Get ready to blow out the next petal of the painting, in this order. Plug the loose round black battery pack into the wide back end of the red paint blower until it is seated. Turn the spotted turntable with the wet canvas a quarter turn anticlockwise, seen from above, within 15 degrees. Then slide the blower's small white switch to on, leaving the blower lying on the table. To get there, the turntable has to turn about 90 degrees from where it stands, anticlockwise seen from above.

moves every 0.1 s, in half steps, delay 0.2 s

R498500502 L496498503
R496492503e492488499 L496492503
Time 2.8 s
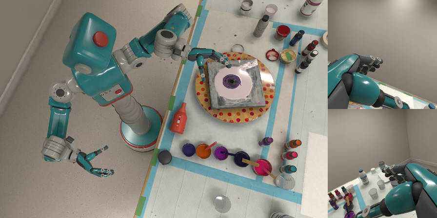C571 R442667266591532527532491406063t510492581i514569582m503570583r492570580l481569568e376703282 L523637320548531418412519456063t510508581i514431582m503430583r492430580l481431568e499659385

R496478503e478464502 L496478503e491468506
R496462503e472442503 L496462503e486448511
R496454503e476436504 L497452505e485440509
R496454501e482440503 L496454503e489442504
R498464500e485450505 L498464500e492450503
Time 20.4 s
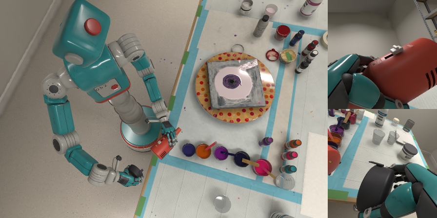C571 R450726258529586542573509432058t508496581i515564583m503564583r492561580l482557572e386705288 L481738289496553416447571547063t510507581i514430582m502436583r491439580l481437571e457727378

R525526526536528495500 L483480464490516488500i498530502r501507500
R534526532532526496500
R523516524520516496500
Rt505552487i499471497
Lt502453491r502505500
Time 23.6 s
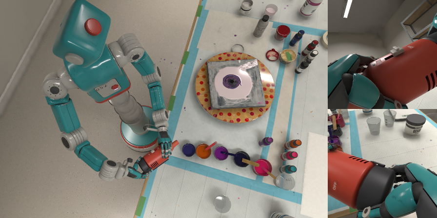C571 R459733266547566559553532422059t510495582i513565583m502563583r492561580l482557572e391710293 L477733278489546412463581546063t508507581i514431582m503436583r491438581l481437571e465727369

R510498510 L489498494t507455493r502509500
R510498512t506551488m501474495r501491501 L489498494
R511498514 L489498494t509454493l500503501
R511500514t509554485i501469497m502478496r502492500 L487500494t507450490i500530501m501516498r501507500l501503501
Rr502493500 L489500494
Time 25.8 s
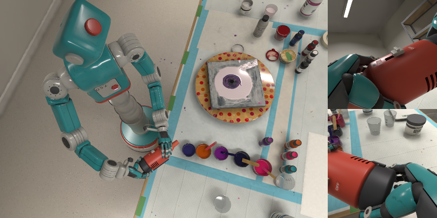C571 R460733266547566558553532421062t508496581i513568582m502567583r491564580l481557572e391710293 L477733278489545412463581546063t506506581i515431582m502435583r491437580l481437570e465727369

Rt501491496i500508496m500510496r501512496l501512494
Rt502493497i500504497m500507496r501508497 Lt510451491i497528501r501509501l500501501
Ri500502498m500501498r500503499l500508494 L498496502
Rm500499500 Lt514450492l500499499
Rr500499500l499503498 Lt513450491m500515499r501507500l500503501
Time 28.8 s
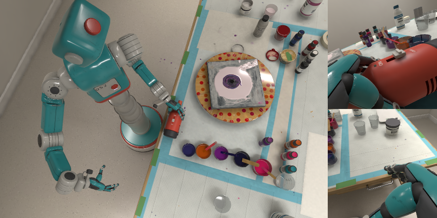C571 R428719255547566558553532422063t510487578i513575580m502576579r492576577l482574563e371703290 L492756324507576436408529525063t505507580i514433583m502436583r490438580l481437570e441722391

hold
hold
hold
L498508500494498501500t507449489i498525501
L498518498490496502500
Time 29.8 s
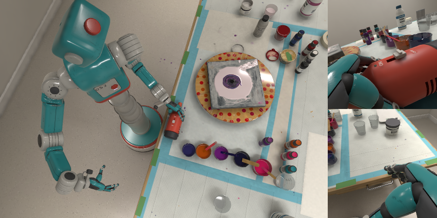C571 R428719255547566558553532422063t510487578i513575580m502576579r492576577l482574563e371703290 L492761323508572431407530521063t504507580i515433583m502436583r491438580l481437570e440723389

Lt505449489r501507501
R500500502
hold
L498506502t503460496i497520502m501512499r501506500
Lt501486502i499506502m501504500r501502500
Lt500501500i500499500m500499500r500499500l500499500
Lt499503499i500498499m500498500r500497500l500497499
Lt499505498i499497498m500496500r500496500l500496498
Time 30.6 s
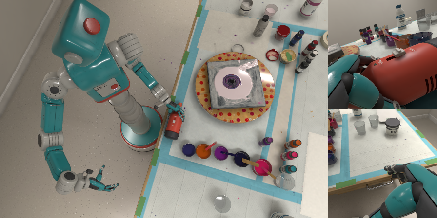C571 R428719255547566558553532422063t510487578i513575580m502576579r492576577l482574563e371703290 L492761323507572431407530521063t506507581i516430582m502434583r490437580l481437570e441723389

Lt501508495i498490494m500490496r501487496l499487491
Lt503507496i498489492m501492497r501489496
Lt502504497i498489491r501493497l500492494
Lt501499501i499497497l501500499
Lt502498502i500506503l501502502
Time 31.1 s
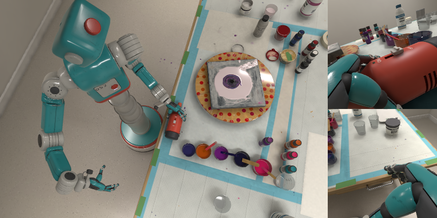C571 R428719255547566558553532422063t510487578i513575580m502576579r492576577l482574563e371703290 L492762323507572431407530521063t508516577i514422578m502425580r491425577l480425563e441723388

Lt501498501
hold
Lt500499500i500502501
hold
Lm500500499
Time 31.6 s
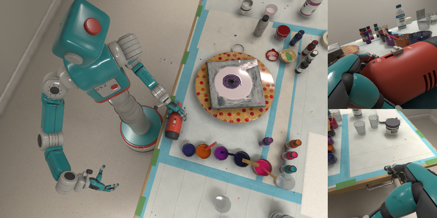C571 R428719255547566558553532422063t510487578i513575580m502576579r492576577l482574563e371703290 L492762323507572431407530521063t510515578i514423578m503424580r492423577l481425563e441723388

L499496506
L498478523
L497458541
L499450551500498500500
L506448556502494500500
L521446561506488499500e500468547
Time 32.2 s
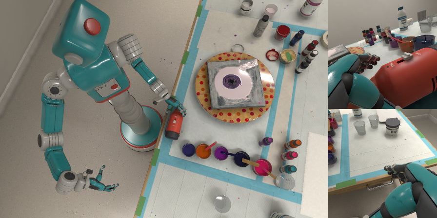C571 R428719255547566558553532422063t510487578i513575580m502576579r492576577l482574563e371703290 L491756329508572431407530521063t510514578i514424579m503424579r492423576l481425563e440721394

L539446568508484499500e508468543
L552448574509478496500e508472535
L561452578511474496500
L566462581511472496500
L568474585511470496500
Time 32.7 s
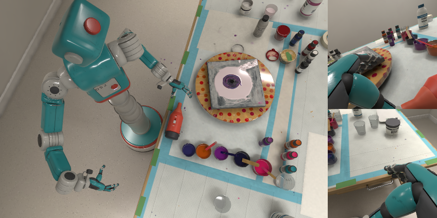C571 R428719255547566558553532422063t510487578i513575580m502576579r492576577l482574563e371703290 L501742346519576438405530509063t510514578i514424579m503424579r492423576l481425563e440712406

L569486587513468496500
L571496589513468496500
L571500589513470496500
L571500589513470496500
L573502588513468496500
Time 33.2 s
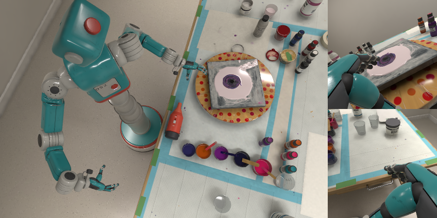C571 R428719255547566558553532422063t510487578i513575580m502576579r492576577l482574563e371703290 L520738370536582455407534486063t510514578i514424579m503424579r492423576l481425563e445708411

L573504586515468495500
L571512587515468495500
L569518587513470496500
L568524585513470496500
L563526578513472496500
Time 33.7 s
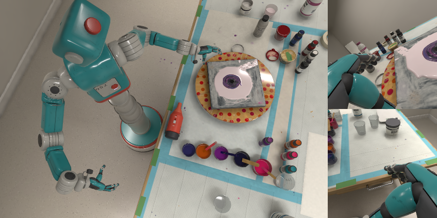C571 R428719256547566558553532422063t510487578i513575580m502576579r492576577l482574563e371703290 L540740394549584479416540465063t510514578i514424579m503424579r492423576l481425563e455711409

L539518548509482496500
hold
L498500502
L496498501500500500500
hold
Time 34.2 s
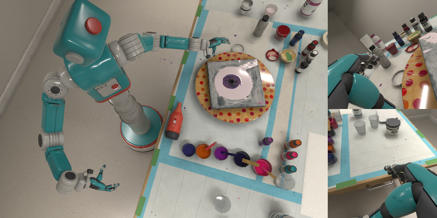C571 R429719256546567558553532422063t510487578i513575580m502576579r492576577l482574563e371703290 L552744407554584493423546455063t510514578i514424579m503424579r492423576l481425563e466714404

hold
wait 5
L498500500t503498501i500499499
Lt521485503i501495497m500496500r500499500
Lt538463497i502490494m500487497r499495498l499499499
Lt537444483i503485489m500481493r498488494l496497497
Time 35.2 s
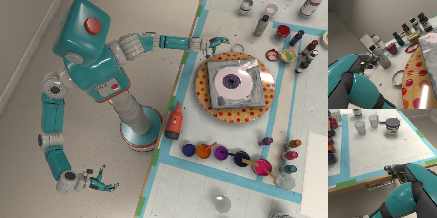C571 R428719256547566558553532422063t510487578i513575580m502576579r492576577l482574563e371703290 L551744407554584493423546455063t510514578i514424578m503424579r492423576l481425563e466714404

Lt513437471i503488490m500483491r497485490l494495495
Lt491450474m500490493r498490493l494494494
Li501496496m500495496r499494495
Lt490490495i499500500m500499499
Lt495503504i496514512m500513509r500505504l499499499
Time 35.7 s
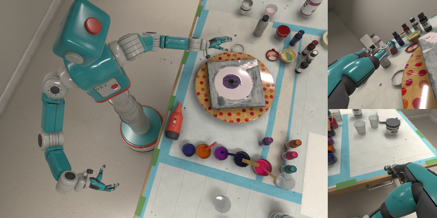C571 R428719256547566558553532422063t510487578i513575580m502576579r492576577l482574563e371703290 L551744407554584493423546455028t550443555i517408566m503402570r489408568l476422560e466714403

Lt495513508i493536520m500545513r501530513l501514509
Lt489523508i495553515m501565491r503559501l506541509
Lt481528501i498547505m501553472r504558475l510552489
Lt481524496r504535468l508537474
Ll506515476
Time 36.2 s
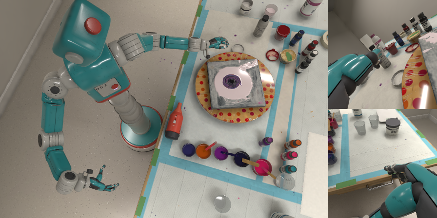C571 R428719256547566558553532422063t510487578i513575580m502576579r492576577l482574563e371703290 L551744407554584493423546455000t534445558i511440584m502446581r489439579l477437568e466714403

Lt494507497m500502495
Lt495504498m500500496r500500496l501500496
L498514502t495503497r500500496l501500497
L496540503t496501498
L496554501t498500498r500500499l500500499
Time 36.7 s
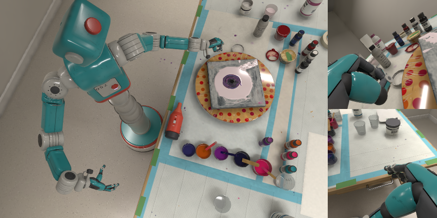C571 R428719256547566558553532422063t510487578i513575580m502576579r492576577l482574563e371703290 L551744407554584493423546455000t519469556i512470582m504471551r493474546l485475541e466714403

L498556500
L498548502
L498534500
L496522501
L496516503
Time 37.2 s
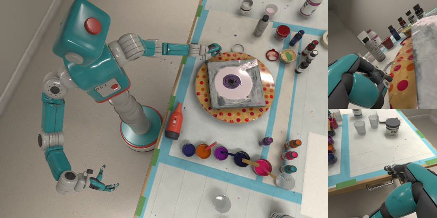C571 R428719255547566558553532422063t510487578i513575580m502576579r492576577l482574563e371703290 L551757407554584493423546455000t514471554i511469582m504471549r493474544l485475539e469718396

L492510499
L481508495i500499500
L465508486
L447506477500502502500
L441506468500504500500i500503499
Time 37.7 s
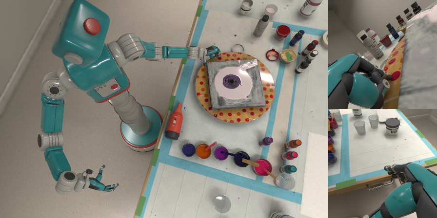C571 R428719255547566558553532422063t510487578i513575580m502576579r492576577l482574563e371703290 L549760406554584493424546455000t514471554i511466583m504471549r493474544l485475539e468720394

L445506465498506500500i500503499
L450506462498506502500i500503499
L454506460500508502500
L457508455500512502500e456500492
L460508448498514502500i500502499e461496499
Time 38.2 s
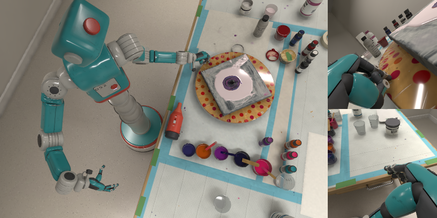C571 R428719255547566559553532422063t510487578i513575580m502576579r492576577l482574563e371703290 L535760398554583491422546458000t514471553i511467583m504471549r493474544l485475539e452724391

L463508444498518502500e467494500
L469508443500520502500e476494502
L477508443500520502500e485494507
L482508444498522500500i500502499e494494509
L488508443498524500500e502494512
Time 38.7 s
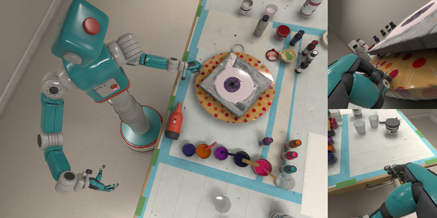C571 R428719255547566559553532422063t510487578i513575580m502576579r492576577l482574563e371703290 L525760383552584484417546470000t514471553i511468582m504471549r493474544l485475539e442722391

L492508443500524502500e513496514
L497508440500526502500i500502499e521498514
L502508435500530502500
L505508438498528502500
L507508450498522502500
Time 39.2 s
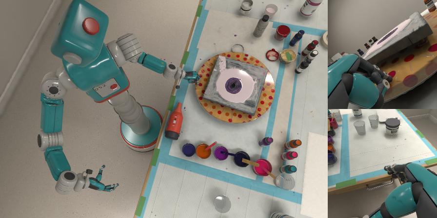C571 R428719255547566558553532422063t510487578i513575580m502576579r492576577l482574563e371703290 L521760367548583473412547489000t514471553i512470582m504471549r493474544l485475539e444721395

L508508464500516502500i500501499
L507508474500510502500i500500499
L505508485500506502500
L503508495i500499500
hold
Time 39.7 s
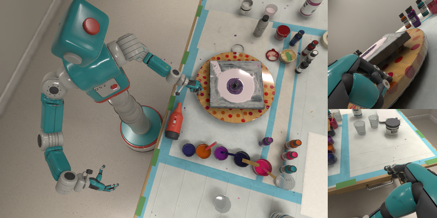C571 R428719255547566558553532422063t510487578i513575580m502576579r492576577l482574563e371703290 L522760354542584464411546505000t514471553i512470582m504471549r493474544l485475539e451721396

Li499498500
Li499497500
L500492502500500500500
L500462500i499496501
L487442486502510500500i499497501
L463446466506522499500i500498501
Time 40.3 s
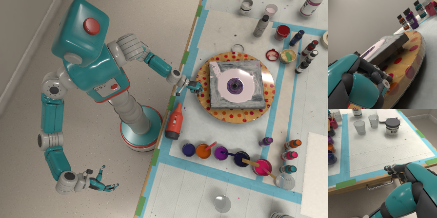C571 R428719255547566559553532422063t510487578i513575580m502576579r492576577l482574563e371703290 L523758353541584464411546506000t514471553i511469582m504471549r493474544l485475539e452721396

L443460443509532496500i500501500
L427472424511544496500i500501500
L419478413513550496500e540490507
L417480412513552496500
L417480412513552496500
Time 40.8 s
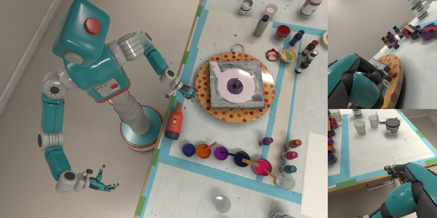C571 R428719255547566558553532422063t510487578i513575580m502576579r492576577l482574563e371703290 L510747338532586460418546534000t514471553i511468582m504471549r493474544l485475539e456715404

L414482410515552495500
L434486431511542496500
L468492469506522497500
hold
L498498502
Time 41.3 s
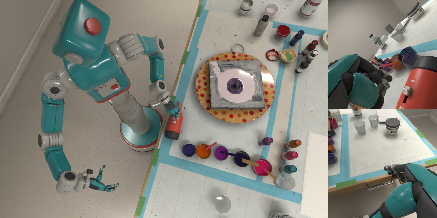C571 R428719255547566558553532422063t510487578i513575580m502576579r492576577l482574563e371703290 L490743317519590460442543569000t514471553i511468582m504471549r493474544l485475539e469717398

hold
L500514500498500502500
L502540498
L502548498
L500534500
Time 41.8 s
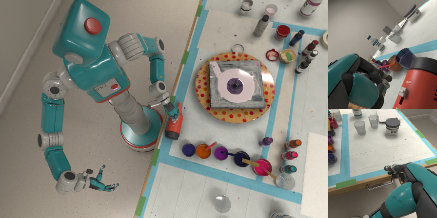C571 R428719255547566558553532422063t510487578i513575580m502576579r492576577l482574563e371703290 L489745317518590460443543570000t514471553i511468582m504471549r493474544l485475539e470717397

L500520502
L501514504
L501514504
hold
L504512499500500502500i500503499
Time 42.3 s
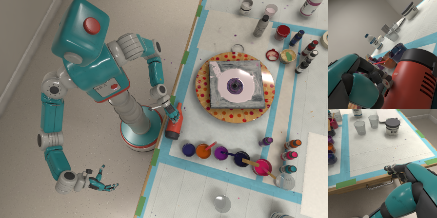C571 R428719256547566558553532421063t510487578i513575580m502576579r492576577l482574563e371703290 L489751316518589459443544570000t514471553i511467583m504471549r493474544l485475539e466719396

hold
Li501503499
hold
L504512501
L505512505i500504499
L506512509
L506512513
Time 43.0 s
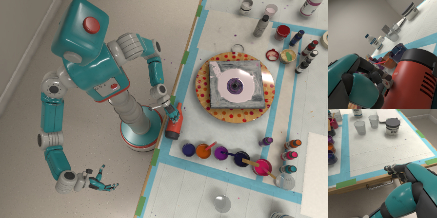C571 R428719256547566558553532422063t510487578i513575580m502576579r492576577l482574563e371703290 L489751317518589458443544569000t514471553i511467583m504471549r493474544l485475539e466719396

L507512517i501506498
L508510519
L508510519i501508497
L505510515i501509497
hold
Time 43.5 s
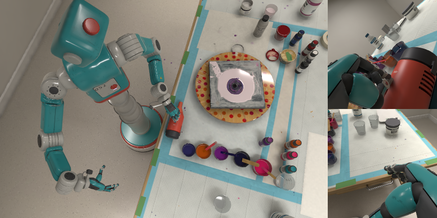C571 R428719255547566559553532422063t510487578i513575580m502576579r492576577l482574563e371703290 L490751319518589458443544569000t514471553i511464583m504471549r493474544l485475539e466718398

L501508504i502510496
L500506500i502511496
L499502496i502511496
L497498496i501510496e511502492
L495490497e513498496
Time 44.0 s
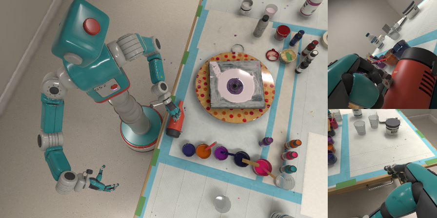C571 R428719255547566558553532422063t510487578i513575580m502576579r492576577l482574563e371703290 L491751319518589458443544569000t514471553i511466583m504471549r493474544l485475539e466717399

L495478497i499504498e516496499
L498460498i499502499
L500442500i498497501
L500430500
L498428500
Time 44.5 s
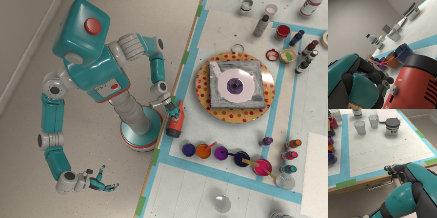C571 R428719255547566558553532422063t510487578i513575580m502576579r492576577l482574563e371703290 L490746318518590459443543570000t514471553i513474580m504471549r493474544l485475539e470717399

L498444500i500497501
L498474502
L498494502
hold
hold
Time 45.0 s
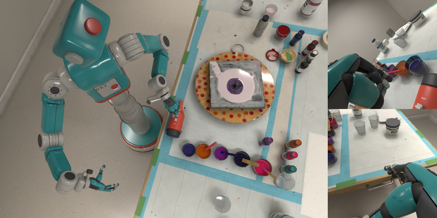C571 R428719255547566558553532422063t510487578i513575580m502576579r492576577l482574563e371703290 L490732318518590459443543570000t514471553i512469582m504471549r493474544l485475539e476713399

L501522504
L503544506
L503554506500500498500
L503554506
L503554506e485510495
L503552506
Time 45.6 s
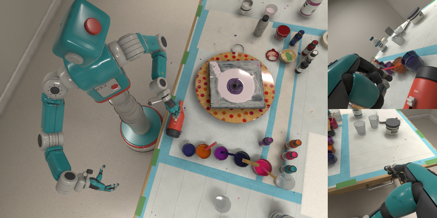C571 R428719255547566558553532422063t510487578i513575580m502576579r492576577l482574563e371703290 L491739318518589459443544570000t514471553i512468582m504471549r493474544l485475539e472715399

L501538506
L499526504502500500500
L500516502
L500514502i500499500
Li500501500
